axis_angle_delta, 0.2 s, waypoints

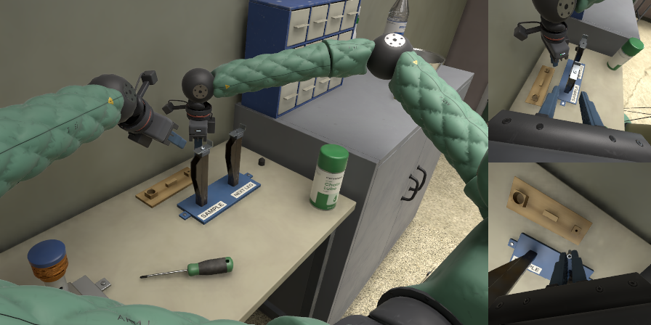R 806 104 98, 0 0 -100, 87 -50 0, 9. L 677 239 246, 27 -67 -69, -93 -38 0, 38. Camera -11 545 674, 68 -50 -54, -56 -83 7

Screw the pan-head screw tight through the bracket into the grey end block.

right position: -1.4 -1.7 5.0; rotation: -0.25 0.97 0.03 0.2; gripper: 0.0
left position: 0.0 0.0 0.0
